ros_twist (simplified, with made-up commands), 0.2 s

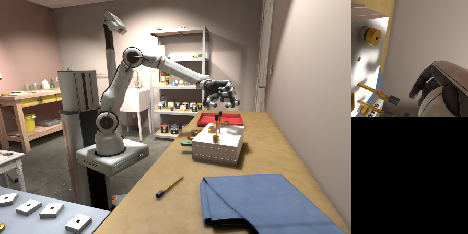R 621 195 214, 23 -93 -28, 97 24 1, 20, tips 24 37 154, 24 95 156, 9 61 105, -14 57 94, -30 56 84. Base. Camera 931 -649 385, -54 81 -24, 84 55 -2

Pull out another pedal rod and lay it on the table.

twist: {linear: {x: 0.008, y: -0.012, z: -0.110}, angular: {x: -0.08, y: 0.00, z: 0.00}}
gripper: {position: 0.020}
thumb: {thumb_x: 0.000, thumb_y: 0.000, thumb_z: 0.000}
index: {index_x: 0.000, index_y: 0.000, index_z: 0.000}
middle: {middle_x: 0.000, middle_y: 0.000, middle_z: 0.000}
ring: {ring_x: 0.000, ring_y: 0.000, ring_z: 0.000}
little: {little_x: 0.000, little_y: 0.000, little_z: 0.000}
cmd_vel: {linear: {x: 0.000, y: 0.000}, angular: {z: 0.00}}
